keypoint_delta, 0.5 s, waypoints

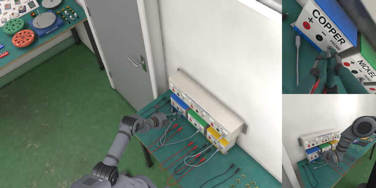R 12 1701 1053, 72 48 50, 39 -88 27, 13. Base. Camera 2564, -11 80 59, 99 14 0

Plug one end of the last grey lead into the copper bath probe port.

R510499506507484505496507497 B500500500
